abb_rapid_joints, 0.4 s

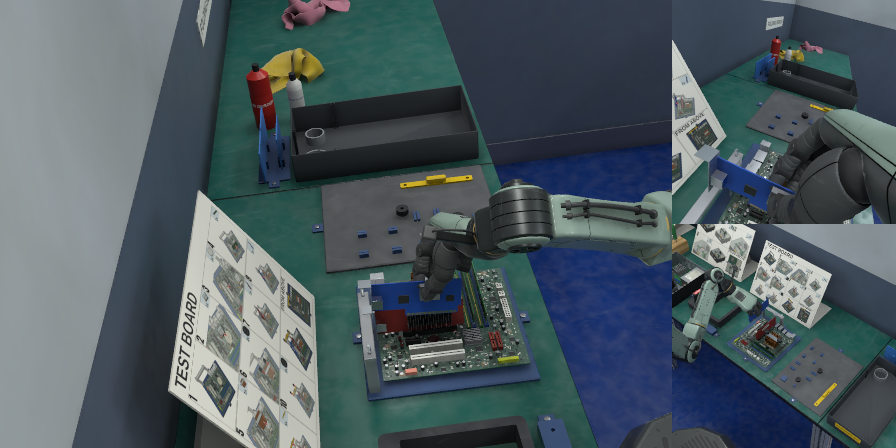R joints -34 17 101 -45 -107 101, 604 163 161, 38 7 -92, 21 -98 1, 3, tips 20 45 148, 30 67 150, 7 66 149, -14 51 67. Torso joints 709. Base. Camera 490 1070 991, 20 -77 -61, -98 -16 -12
MoveAbsJ [-33.7,16.9,101.2,-45.2,-106.8,101.0], vmax, fine, tool0;
g_MoveTo 2.9;
Set_thumb [19.5,44.8,148.4];
Set_index [30.5,67.1,149.5];
Set_middle [7.4,66.5,149.5];
Set_ring [-14.3,51.3,67.2];
Set_torso [708.5];
Set_base [0.0,0.0,0.0];

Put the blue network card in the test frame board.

MoveAbsJ [-35.2,14.5,93.8,-43.5,-100.6,109.2], vmax, fine, tool0;
g_MoveTo 0.0;
Set_thumb [21.6,67.8,139.4];
Set_index [28.3,55.8,144.9];
Set_middle [7.1,54.8,144.3];
Set_ring [-14.3,51.3,67.1];
